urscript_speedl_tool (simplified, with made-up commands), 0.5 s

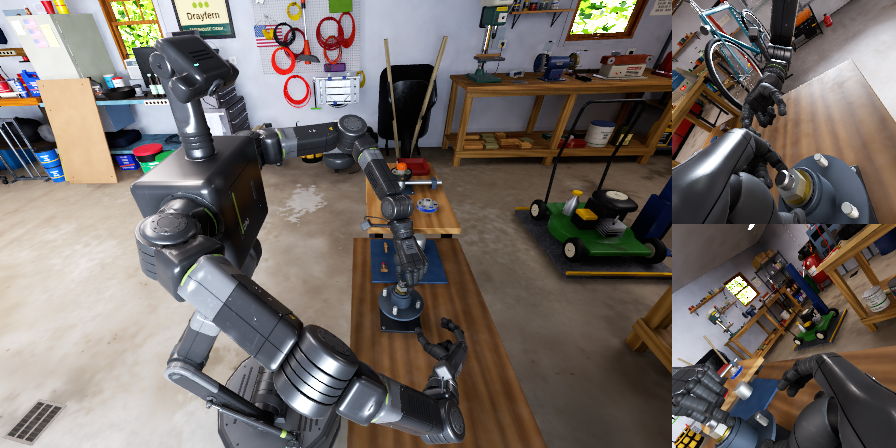R 212 656 467, -27 17 95, 96 0 28, 55, tips 15 12 125, 23 82 126, 7 82 125, -10 40 66, -21 40 59. L 168 647 608, 1 100 -8, -26 8 96, 26, tips 15 -18 124, 15 -75 125, 6 -43 74, -10 -40 66, -22 -39 59. Base. Camera 776, -3 57 82, 100 4 0

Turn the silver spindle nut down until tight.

right: speedl(in_tool([0.000, 0.000, -0.001, 0.00, 0.00, 0.00]), a=5)
right: rq_move(109)
right: set_thumb([0.000, 0.000, 0.000])
right: set_index([0.000, 0.000, 0.000])
right: set_middle([0.000, 0.000, 0.000])
right: set_ring([0.000, 0.000, 0.000])
right: set_little([0.000, 0.000, 0.000])
left: speedl(in_tool([0.007, -0.003, -0.004, -0.11, -0.04, -0.74]), a=5)
left: rq_move(185)
left: set_thumb([0.000, -0.003, 0.000])
left: set_index([0.000, 0.000, 0.000])
left: set_middle([0.000, 0.000, 0.000])
left: set_ring([0.000, 0.000, 0.000])
left: set_little([0.000, 0.000, 0.000])
set_base([0.000, 0.000, 0.000])
